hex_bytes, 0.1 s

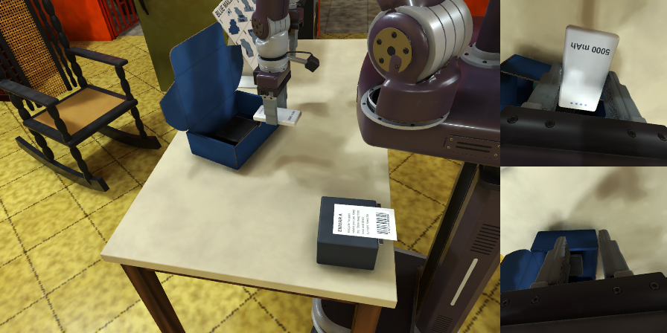R 52 458 1013, -7 98 -16, 91 0 -40, 40. L 13 493 758, 0 100 1, -40 1 -91, 55. Base. Camera 634, -7 66 75, 99 11 0

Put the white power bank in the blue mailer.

7FC7FD80080080080091C80080080080080080084E8C785D772
